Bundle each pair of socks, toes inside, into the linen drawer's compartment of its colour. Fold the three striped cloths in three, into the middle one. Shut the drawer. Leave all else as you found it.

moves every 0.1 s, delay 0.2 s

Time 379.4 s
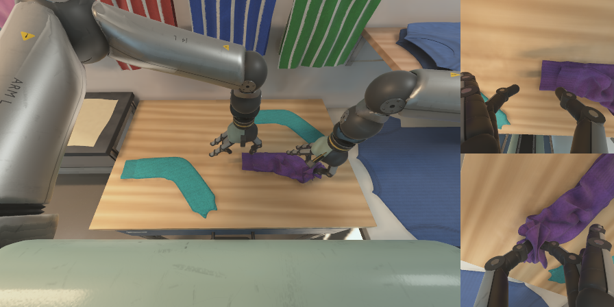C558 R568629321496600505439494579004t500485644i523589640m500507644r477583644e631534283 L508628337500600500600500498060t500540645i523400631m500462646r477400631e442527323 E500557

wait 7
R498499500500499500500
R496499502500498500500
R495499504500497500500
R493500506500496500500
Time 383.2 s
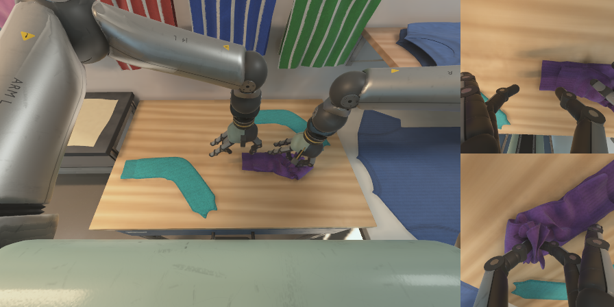C558 R556636331494600504419493559008t500483643i523590639m500509643r477591638e620534297 L508628337500600500600500498060t500540645i523400631m500462646r477400631e442527322 E500557

R499497499t500485501m500519501
Rt500494500i500504496m500506500r500506495
R499498499
R499498499i500504496r500503497
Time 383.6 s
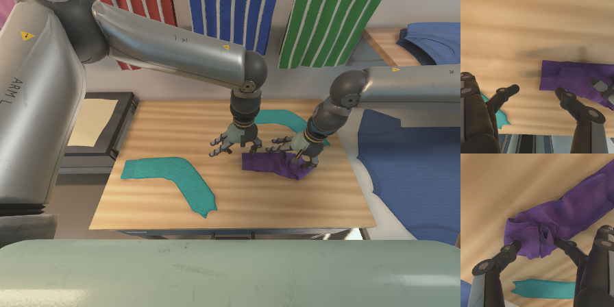C558 R556636331494600504419493559057t500462645i523598633m500537647r477600632e620534297 L508628337500600500600500498060t500540645i523400631m500462646r477400631e442527322 E500557

Rm500499500
R499498499
R499497499i500507494r500503497
R499495499
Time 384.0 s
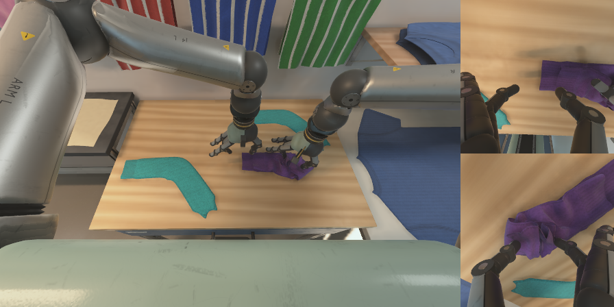C558 R556635331494600504419493559056t500463645i523597634m500536647r477600631e620534297 L508628337500600500600500498060t500540645i523400631m500462646r477400631e442527322 E500557

R499492499i500504496
R500486498
R501481498
R501481498499500499500
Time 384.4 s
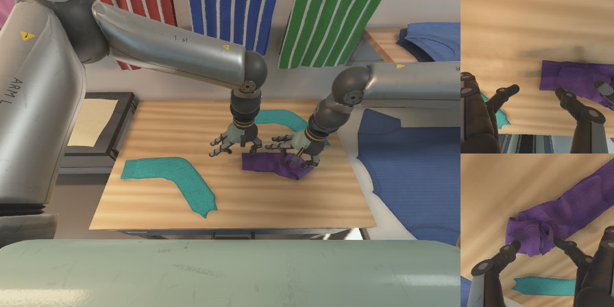C558 R556632331494600504419493559056t500463645i523602630m500536647r477600631e621533296 L508628337500600500600500498060t500540645i523400631m500462646r477400631e442527322 E500557

R502483497t500499500m500501500
R503487497e501492496
R504490497500502499500t500498500
R506492496499502499500m500502500
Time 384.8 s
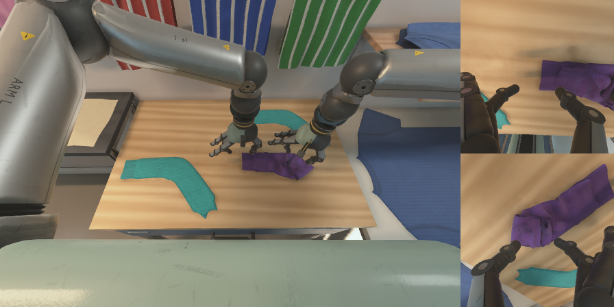C558 R558625330495600504419494559056t500462645i523602629m500536647r477600631e622529294 L508628337500600500600500498060t500540645i523400631m500462646r477400631e442527322 E500557

R509493496499501499500
R512494496499501499500t500498500m500502500
R514494495499502498500
R517494494499502498500t500497500m500502500
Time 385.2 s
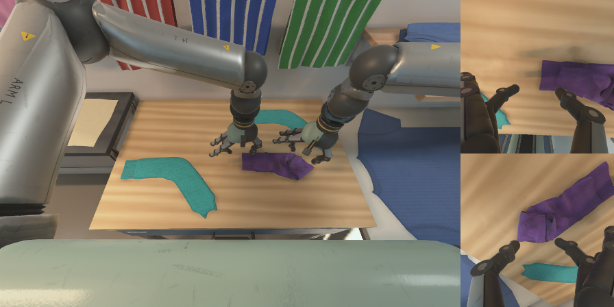C558 R562622329496600502421495561059t500461645i523602629m500538647r477601631e624528291 L508628337500600500600500498060t500540645i523400631m500462646r477400631e442528322 E500557

R518495494t500498500
R520496493499501499500t500497500m500503500
R522497493499502498500t500498500m500502500
R524497493499502498500t500497500m500503500
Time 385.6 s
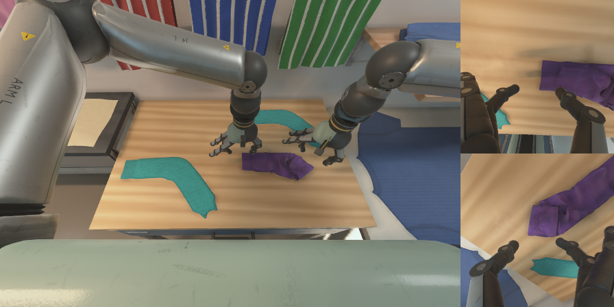C558 R570620327498600501422498562063t500459645i523602629m500540647r477601631e629529285 L508628337500600500600500498060t500540645i523400631m500462646r477400631e442528323 E500557

R523497493t500498500m500502500e509502484
R518498494499501499500t500498500m500502500
R511499496
hold
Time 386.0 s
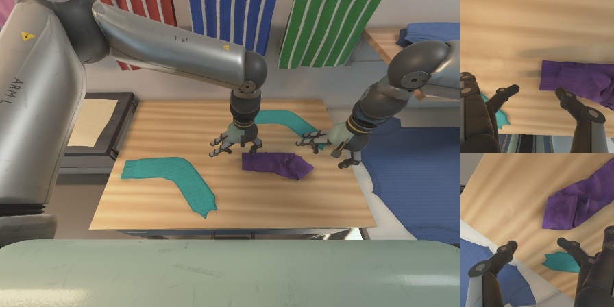C558 R579620324499600500423499564067t500457645i523602629m500542647r477601631e632530279 L508628337500600500600500498060t500540645i523400631m500462646r477400631e441528323 E500557

R500499499
hold
hold
R498499498501501500500t500501500m500499500
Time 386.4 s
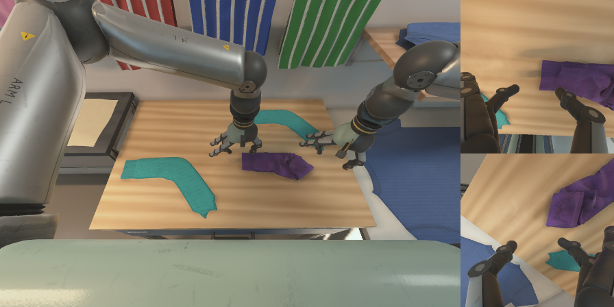C558 R581620324500600500423500564069t500456645i523602629m500543647r477601631e634531277 L508628337500600500600500498060t500540645i523400631m500462646r477400631e441527323 E500557

R495500498502502501500m500498500r500502498
R492502497503503502500t500502500m500496500
R490503496504504504500t500510499i500497503m500484498r500499500
R490504496504505504500t500502500i500501500m500498500r500502498
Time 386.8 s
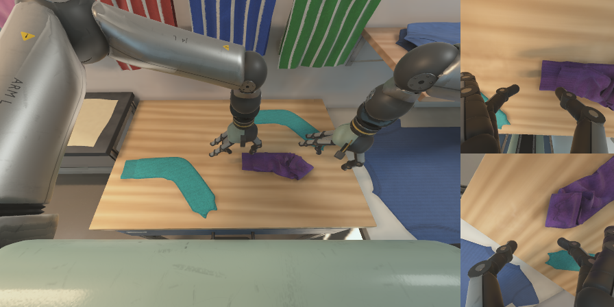C558 R580620324498600502425497566067t500457645i523602629m500541647r477600631e634532276 L508628337500600500600500498060t500540645i523400631m500462646r477400631e442527323 E500557

R491505496505505504500t500504500m500498500
R490507497505505505500t500502500i500501499m500498500
R491507497505505504500t500508499i500497503m500487498r500502498
R491508497505505504500t500501500i500500499m500499500r500504496
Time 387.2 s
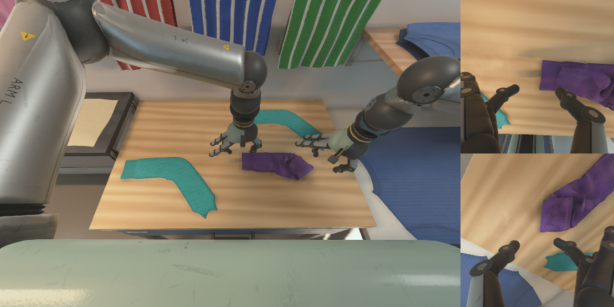C558 R576623323492599509431488571056t500461645i523603629m500535646r477599633e637535272 L508628337500600500600500498060t500540645i523400631m500462646r477400631e442528323 E500557

R491509497505505505500t500503500i500501499m500500501
R493509498504505504500t500505500i500501499m500500501
R494510497504505504500t500505500m500496500
R494510498505505504500t500505500m500495500
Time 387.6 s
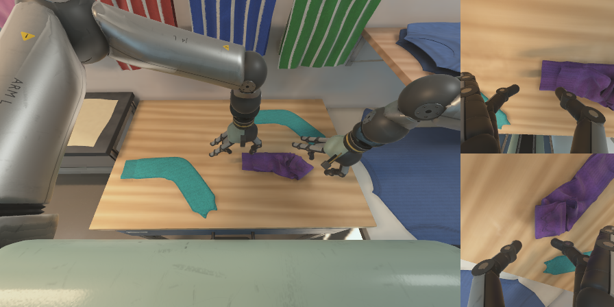C558 R572627322487598517438479575047t500466645i523600631m500531646r477598633e639539268 L508628337500600500600500498060t500540645i523400631m500462646r477400631e441528323 E500557

R494510498505505504500t500505500m500495500
R495511499t500505500
R496512499t500505500m500497500
R497509500t500507498i500500499m500490497r500504497
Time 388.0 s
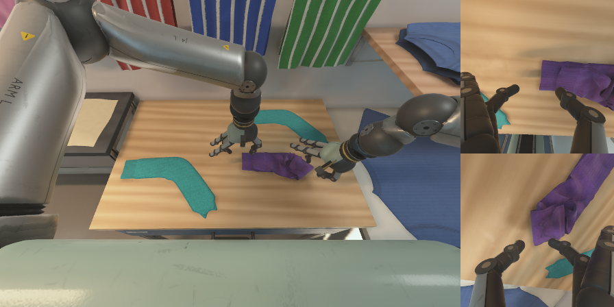C558 R570632322484596523444472578036t500471645i523601631m500525646r477598633e640543265 L508628337500600500600500498060t500540645i523400631m500462646r477400631e441528323 E500557

R497506500t500501500i500501499m500499500r500505496
Rt500503499m500496499r500504497
R499500499t500499501i500504496m500504502r500502498
Rm500503501
